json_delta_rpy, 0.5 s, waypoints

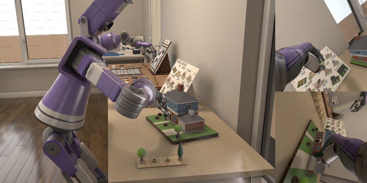R 417 -68 119, 63 -6 -77, 10 100 1, 7, tips 15 30 124, 15 61 125, 6 44 63, -10 42 56. L 421 413 317, 40 -14 -91, -85 31 -42, 12, tips 14 -33 124, 23 -61 125, 6 -61 125, -10 -40 66. Base. Camera 150 -1354 592, 10 96 -27, 99 -11 -2

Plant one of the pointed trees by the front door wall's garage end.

{"right": {"position": {"x": 11.6, "y": 69.2, "z": -24.5}, "rotation": {"roll": 0.5, "pitch": -0.1, "yaw": -0.9}, "grip": 0.00, "thumb": {"thumb_x": 1.0, "thumb_y": 13.0, "thumb_z": -3.7}, "index": {"index_x": 2.6, "index_y": -12.3, "index_z": -4.0}, "middle": {"middle_x": -0.1, "middle_y": 0.0, "middle_z": -0.1}, "ring": {"ring_x": 0.0, "ring_y": -0.8, "ring_z": 0.5}}, "left": {"position": {"x": 0.2, "y": 0.1, "z": 0.0}, "rotation": {"roll": -0.1, "pitch": 0.0, "yaw": 0.0}, "thumb": {"thumb_x": 0.1, "thumb_y": 0.2, "thumb_z": 0.0}, "index": {"index_x": 0.0, "index_y": -0.6, "index_z": 0.0}, "middle": {"middle_x": 0.0, "middle_y": 0.6, "middle_z": -0.1}, "ring": {"ring_x": 0.0, "ring_y": -0.1, "ring_z": -0.3}}, "base": {"forward": 0.0, "left": 0.1, "turn_left": 0.0}}
